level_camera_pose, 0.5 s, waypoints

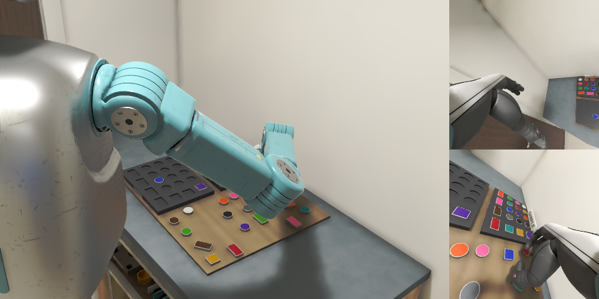R 115 776 1154, -1 100 3, -7 -3 100, 17, tips 17 24 106, 17 69 108, 6 44 74. L -315 231 1178, 0 100 0, -10 0 -99, 96, tips 15 12 123, 21 -106 124, 4 -106 125. Base. Camera 830, 1 51 86, 100 -3 0
R529694539499600503493497600017t500500500i500500500m500500500 L421558544500600500490500401096t500500500i500500500m500500500 B500500500

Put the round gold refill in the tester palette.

R548698539500600501531499595018 L421558545
